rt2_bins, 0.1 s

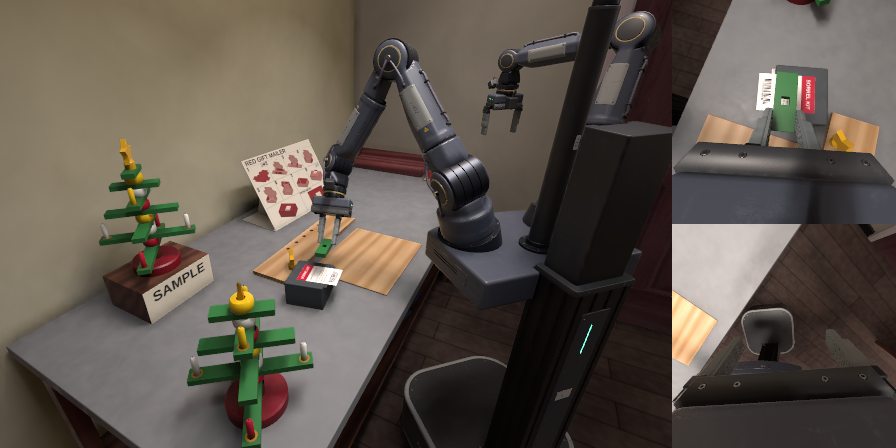R 407 -180 376, 0 0 -100, 0 -100 0, 110. L 206 504 156, -48 30 -82, 53 85 0, 29. Base. Camera -653 719 656, 86 -24 -45, -28 -96 -1

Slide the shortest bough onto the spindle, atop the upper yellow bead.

0 128 128 128 128 128 128 0 114 138 136 128 129 133 254 128 128 128
